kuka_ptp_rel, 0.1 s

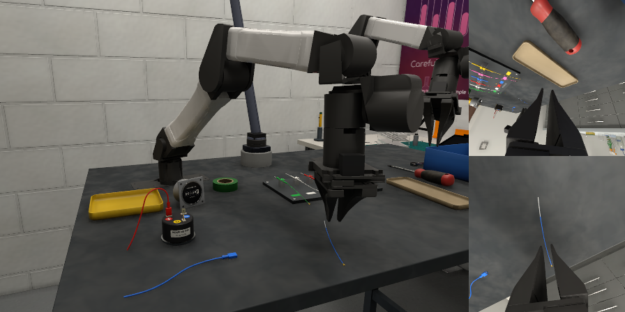R joints 15 52 47 78 92 45, 500 -154 45, 7 -1 -100, 51 86 3, 14. L joints -3 6 100 62 61 -67, 398 269 115, 21 -47 -86, 92 38 1, 13. Camera 859 -524 252, -87 45 -22, 46 89 0

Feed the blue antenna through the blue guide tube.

R: PTP_REL {A1 -0.10, A2 0.20, A3 -0.44, A4 0.14, A5 0.00, A6 0.00}
